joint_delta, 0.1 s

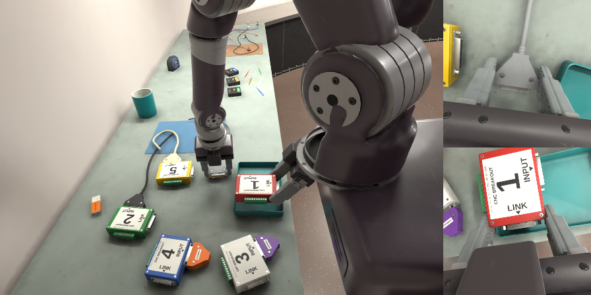R joints -61 55 20 97 -35 -30 10, 235 266 63, 0 60 -80, 100 -4 -3, 69. L joints 44 29 65 73 -107 -8 -110, 343 420 23, 21 3 -98, 9 -100 -1, 54. Torso joints 783. Camera -245 310 555, 79 12 -61, 8 -99 -10

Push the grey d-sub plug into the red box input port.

R477530465452476549553490 L507487463549481497507490
